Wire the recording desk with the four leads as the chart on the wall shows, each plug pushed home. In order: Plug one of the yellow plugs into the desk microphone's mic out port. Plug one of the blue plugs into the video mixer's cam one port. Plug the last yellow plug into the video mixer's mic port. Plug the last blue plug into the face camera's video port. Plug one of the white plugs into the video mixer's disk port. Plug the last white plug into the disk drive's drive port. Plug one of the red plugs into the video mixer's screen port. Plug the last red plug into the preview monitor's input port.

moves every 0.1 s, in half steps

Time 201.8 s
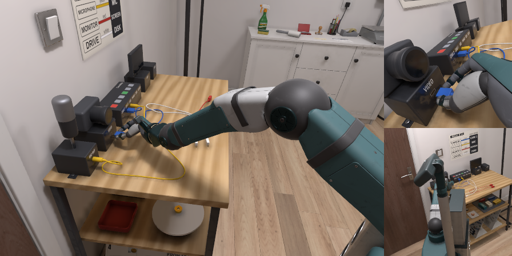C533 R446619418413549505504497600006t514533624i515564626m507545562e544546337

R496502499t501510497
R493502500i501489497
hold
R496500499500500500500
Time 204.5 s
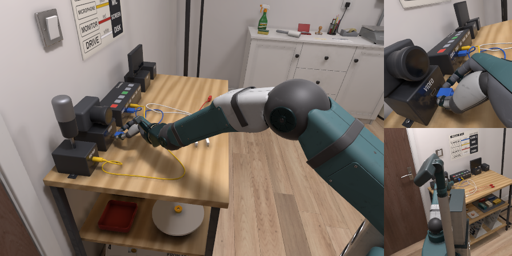C533 R446619418413549505504497600006t513533624i515564626m507545562e544546337

hold
R500500500496502502500
R499500502495502504500
R499500502494504506500
R499500502494504506500
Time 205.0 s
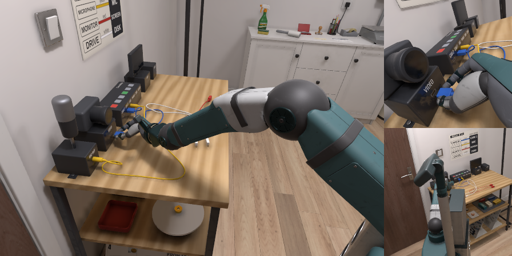C533 R446619418412547505506501600006t513533624i515564626m507545562e544547337

R500500500494504506500
R500500500495502504500
hold
hold
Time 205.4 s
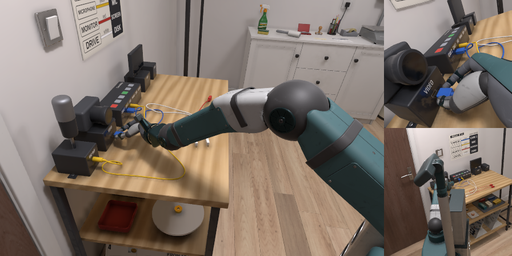C533 R445619419411544505507504600006t513533624i515564626m507545562e544547337

hold
R499502502
R496502502
hold
R496498499
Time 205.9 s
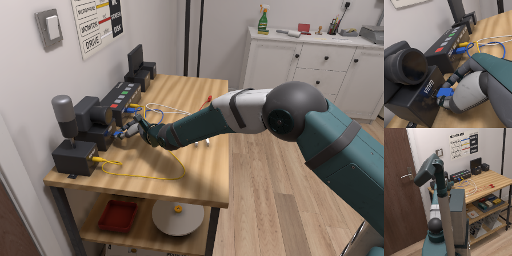C533 R445620419411544505507504600006t513533624i515564626m507545562e544548338

hold
R497500501
R497500501
R496500499
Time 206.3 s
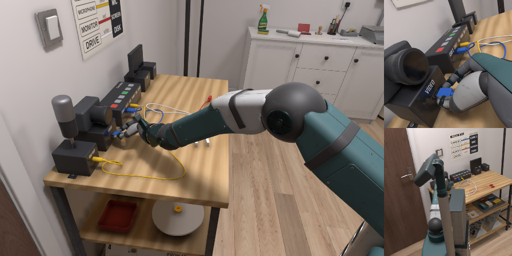C533 R444620419411544504507504600006t513533624i515564626m507545562e543548338

R494500498
R494500498
R496500499t503513496i502488496
R497500501500500500500t503515495i502485495
